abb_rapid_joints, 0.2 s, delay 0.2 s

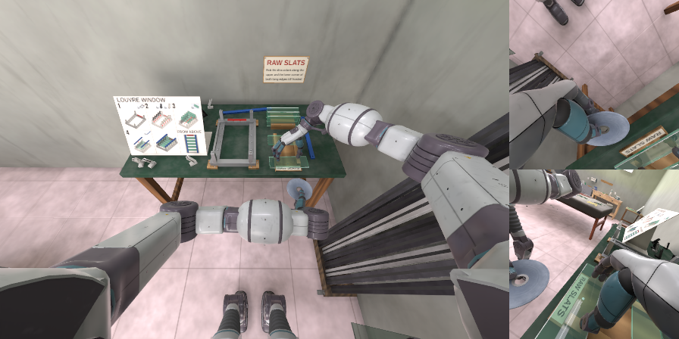R joints 74 36 -83 64 116 -72 -76, 685 -171 49, -20 0 -98, -12 99 2, 88, tips 21 4 153, 34 111 154, 10 112 153. L joints 47 8 -92 101 -1 -85 -95, 482 -218 1, 95 -18 -24, 25 0 97, 0, tips 21 -44 154, 34 -62 154, 9 -62 152. Torso joints 556. Base. Head 0 54. Camera 113 2 726, 58 0 -81, 0 -100 0
T_ROB_R: MoveAbsJ [73.9,35.8,-83.3,64.4,116.4,-71.8,-76.4], vmax, fine, tool0;
T_ROB_R: g_MoveTo 87.9;
T_ROB_R: Set_thumb [21.4,3.5,152.9];
T_ROB_R: Set_index [33.6,111.3,154.5];
T_ROB_R: Set_middle [10.5,112.3,153.3];
T_ROB_L: MoveAbsJ [46.8,8.0,-91.6,101.0,-1.5,-85.0,-94.8], vmax, fine, tool0;
T_ROB_L: g_MoveTo 0.0;
T_ROB_L: Set_thumb [21.4,-43.7,153.9];
T_ROB_L: Set_index [34.4,-62.2,154.2];
T_ROB_L: Set_middle [8.7,-61.7,151.6];
Set_torso [555.8];
Set_base [0.0,0.0,0.0];
Set_head [0.1,54.5];

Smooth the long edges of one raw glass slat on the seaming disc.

T_ROB_R: MoveAbsJ [72.6,35.0,-83.1,61.7,117.4,-72.4,-78.6], vmax, fine, tool0;
T_ROB_R: g_MoveTo 85.7;
T_ROB_R: Set_thumb [21.6,5.3,153.5];
T_ROB_R: Set_index [33.5,110.8,154.4];
T_ROB_R: Set_middle [9.0,110.5,154.2];
T_ROB_L: MoveAbsJ [50.9,8.6,-84.9,100.9,21.3,-88.7,-106.7], vmax, fine, tool0;
T_ROB_L: Set_thumb [19.4,-75.7,139.9];
T_ROB_L: Set_index [30.4,-51.2,149.2];
T_ROB_L: Set_middle [7.3,-50.9,145.8];
Set_torso [553.5];
Set_base [-0.1,0.2,0.0];
